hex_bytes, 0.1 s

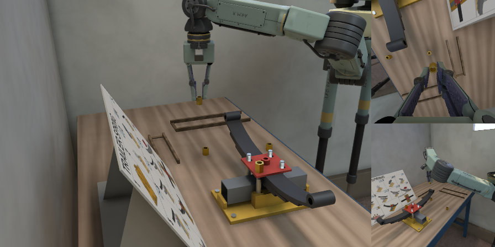R 29 319 988, -1 100 0, -100 -1 4, 17. Base. Camera 515, -1 39 92, 100 3 0

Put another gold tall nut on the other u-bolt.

90D76C7ED7F97F2667EE6800800800
